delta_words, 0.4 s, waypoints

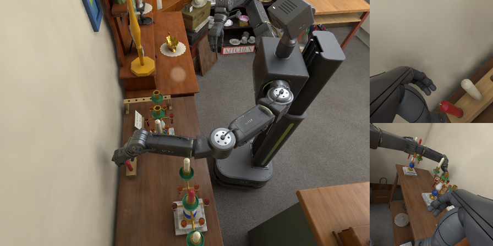R 167 619 911, 15 96 -23, -61 -9 -79, 50, tips 13 8 105, 20 71 106, 5 70 105, -9 34 55, -18 33 50. L -260 822 386, 0 100 1, 100 0 4, 40, tips 13 -13 104, 20 -66 105, 6 -66 105, -8 -34 56, -17 -33 50. Base. Camera 951, 0 81 58, 100 0 0

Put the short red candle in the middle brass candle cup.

R right 0 tipaway 0 open 1t500499500i500499500m500500500l500500500 L right 1 down 37 tipaway 0 close 14t500493500i500508500m500508500r500500500l499500500 B500500500
